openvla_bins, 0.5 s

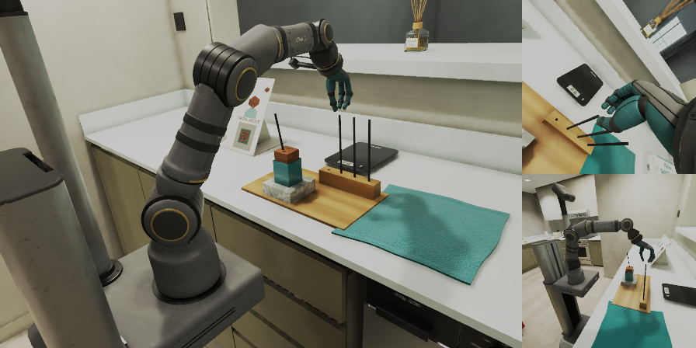R 207 -182 962, 9 90 42, 72 -35 60, 15, tips 12 26 104, 18 53 105, 3 54 106. Base. Camera 1416, -9 -90 -42

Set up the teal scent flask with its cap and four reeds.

131 150 138 127 128 130 49 128 128 128 128 128 128 128 128 128 128 128 128
